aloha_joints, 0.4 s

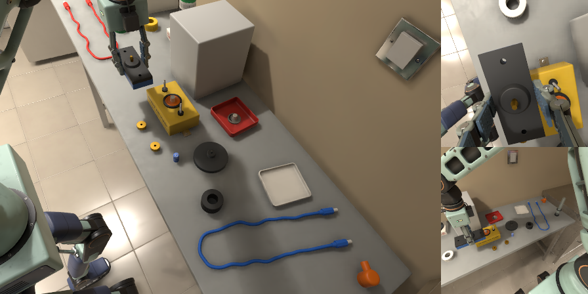R joints 3 34 53 102 -32 59 -26, 422 283 154, 1 0 -100, 100 -5 1, 55. Torso joints 375. Base. Camera 219 -313 675, 41 40 -82, 82 -56 14
[0.061, 0.600, 0.920, 1.779, -0.550, 1.035, -0.461, 0.40, 0.375, 0.000, 0.000, 0.000]

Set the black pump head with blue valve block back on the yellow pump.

[0.217, 0.640, 0.893, 1.711, -0.563, 1.062, -0.662, 0.32, 0.375, 0.000, 0.000, 0.000]
